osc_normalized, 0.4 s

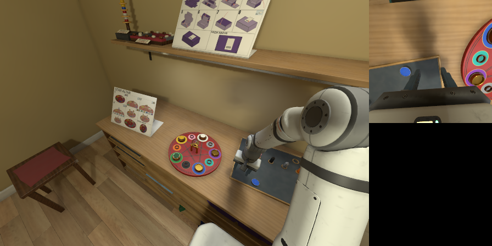R 467 145 90, 1 2 -100, 0 100 2, 52. Base. Camera -6 197 743, 63 42 -65, 55 -83 0

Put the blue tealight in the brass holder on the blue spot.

[0.103, -0.437, -0.102, 0.000, 0.000, 0.000, 0.06, 0.000, 0.000, 0.000]
